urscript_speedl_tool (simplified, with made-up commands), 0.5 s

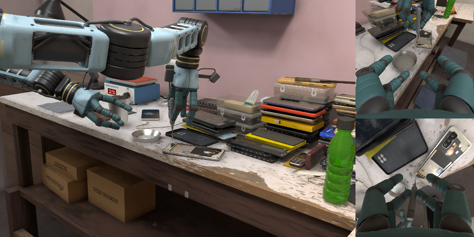R 8 275 991, -12 99 4, 24 7 -97, 44, tips 19 -30 131, 19 30 131, -19 10 129, -19 -14 131. L -157 293 1024, 89 42 -16, -17 0 -98, 87, tips 19 52 131, 19 -51 131, -19 -18 131, -19 18 131. Camera 1070, 0 27 96, 100 -1 0

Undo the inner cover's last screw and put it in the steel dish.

right: speedl(in_tool([-0.020, 0.022, 0.001, 0.20, 0.14, 1.86]), a=5)
right: rq_move(155)
right: set_thumb([0.000, 0.000, 0.000])
right: set_index([0.000, 0.000, 0.000])
right: set_middle([0.000, 0.000, 0.000])
right: set_ring([0.000, 0.000, 0.000])
left: speedl(in_tool([0.000, 0.000, 0.000, 0.00, 0.00, 0.00]), a=5)
left: rq_move(58)
left: set_thumb([0.000, 0.000, 0.000])
left: set_index([0.000, 0.000, 0.000])
left: set_middle([0.000, 0.000, 0.000])
left: set_ring([0.000, 0.000, 0.000])
